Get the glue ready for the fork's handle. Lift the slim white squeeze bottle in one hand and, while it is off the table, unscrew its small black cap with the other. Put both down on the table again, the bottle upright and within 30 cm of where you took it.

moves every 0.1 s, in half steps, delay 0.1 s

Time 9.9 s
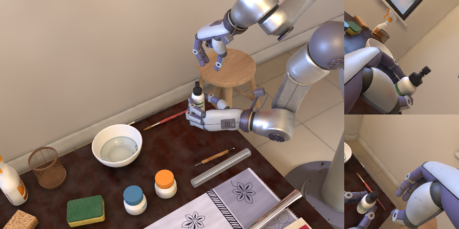C545 R515663460500600500426500567027t516530637i524573638m505573638r489531588 L508691452454516587589500547030t517472636i524426638m505425637r486427634

R500524497500516500500 L534506532500528500500
R500518500500512500500 L526504526500520500500
L513502512499510502500
hold
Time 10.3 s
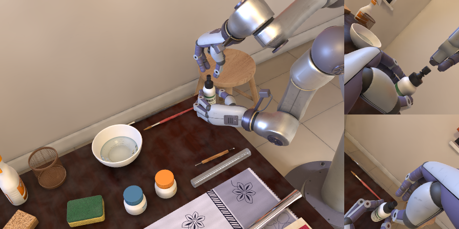C545 R515668460500600499435500576027t516530637i524573638m506573638r489531588 L515692459471516594596500530030t517472636i524426638m505425637r486427634

R500500500 L500500500
hold
R500502500
R498508503501500498500
R494514505
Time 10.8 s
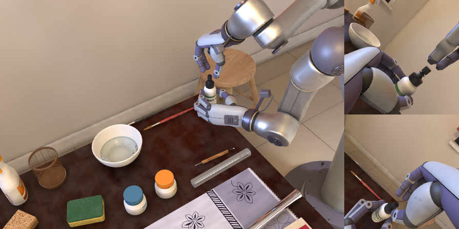C545 R515668460500600500435500576027t516530637i524573638m506573638r489531588 L516692459471516594596501529030t517472636i524426638m506425637r486427634

R495522504501500498500
R499524502
R500522500 Lt500468489
R500514500
